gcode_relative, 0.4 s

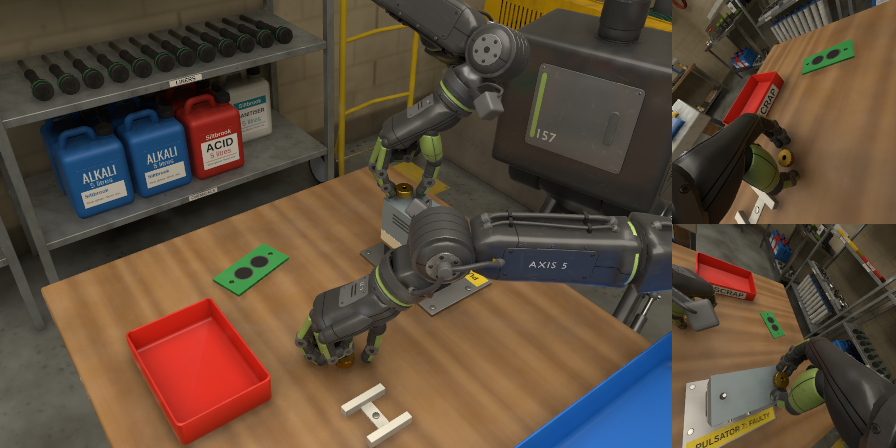R 389 -127 935, 0 2 -100, 58 -81 -1, 28, tips 15 25 124, 24 68 125, 6 67 125, -10 40 66, -21 39 59. L 603 -60 816, -1 1 -100, -59 81 1, 42, tips 15 -18 124, 24 -74 125, 6 -76 126, -10 -41 58, -22 -41 53. Base. Camera 1013 278 1416, -61 -52 -60, -65 76 0

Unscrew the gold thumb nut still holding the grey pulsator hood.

T1 G91 G1 X0.0 Y0.0 Z0.0 A0.0 B0.0 C0.0 S5.8
T1 M100 (thumb) 0.1 6.0 0.1
T1 M100 (index) 0.1 -3.3 -0.3
T1 M100 (middle) 0.0 -0.8 0.3
T2 G91 G1 X0.4 Y-0.2 Z19.5 A0.0 B0.0 C0.0 S46.3
T2 M100 (thumb) 0.0 -1.2 0.1
T2 M100 (middle) 0.0 2.2 -0.4
T2 M100 (ring) 0.1 0.6 5.7
T2 M100 (little) 0.8 2.0 4.0
